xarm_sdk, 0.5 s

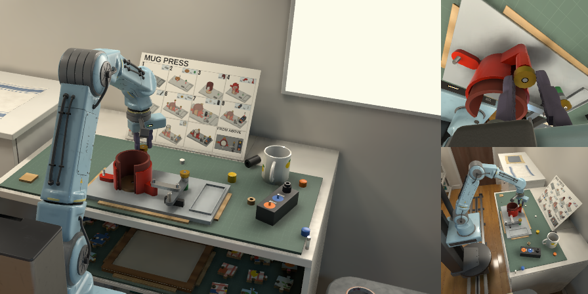R 560 19 979, -1 0 -100, 70 -71 0, 26. Base. Camera -823 -572 1762, 86 22 -46, 27 -96 5
arm.set_servo_cartesian([560.4, 18.9, 978.6, -179.9, 0.4, 44.6])
arm.set_gripper_position(306)
base.move(0.0, 0.0, 0.0)

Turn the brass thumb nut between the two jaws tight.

arm.set_servo_cartesian([571.8, 22.7, 978.4, -179.9, 0.3, -9.8])
arm.set_gripper_position(244)
